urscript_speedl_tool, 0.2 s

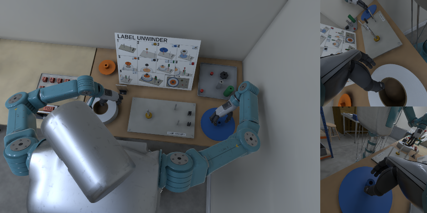R 322 1024 260, 7 93 -37, -98 0 -19, 44, tips 15 17 124, 21 76 125, 4 76 125. L -254 985 349, -25 97 -5, -94 -26 -21, 60, tips 15 -9 124, 21 -84 125, 4 -84 126. Base. Camera 1077, 0 95 32, 100 0 0

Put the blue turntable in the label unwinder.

speedl(in_tool([-0.029, -0.002, 0.054, 0.00, 0.00, 0.00]), a=5) # right
rq_move(139) # right
set_thumb([0.000, 0.000, 0.000]) # right
set_index([0.000, 0.000, 0.000]) # right
set_middle([0.000, 0.000, 0.000]) # right
speedl(in_tool([0.000, 0.000, 0.000, 0.00, 0.00, 0.00]), a=5) # left
rq_move(96) # left
set_thumb([0.000, 0.000, 0.000]) # left
set_index([0.000, 0.000, 0.000]) # left
set_middle([0.000, 0.000, 0.000]) # left
set_base([0.000, 0.000, 0.00])
